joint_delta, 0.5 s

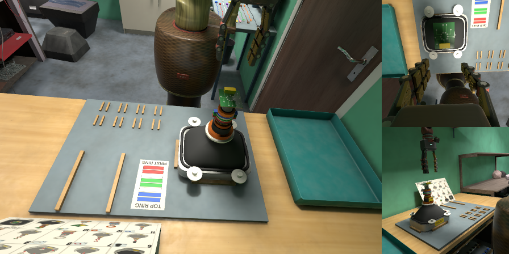R joints -18 7 19 92 0 62 11, 556 171 1154, 0 0 -100, 13 -99 0, 70. Torso joints 254. Base. Camera 1040 96 1400, -66 -1 -75, -13 99 10

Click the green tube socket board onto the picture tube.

R498492500507501506501500
